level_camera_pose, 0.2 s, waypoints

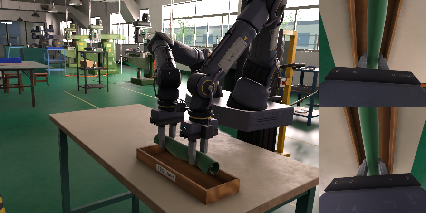R 32 337 935, 0 100 0, -83 0 -56, 31. L 121 339 802, 0 100 0, 83 0 56, 31. Base. Camera 410, 0 22 98, 100 -2 0
R508584484500600500417500444031 L530585451500600500583500556031 B500500500

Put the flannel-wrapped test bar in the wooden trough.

R508584483500600500418500443021 L530585450500600500582500557021
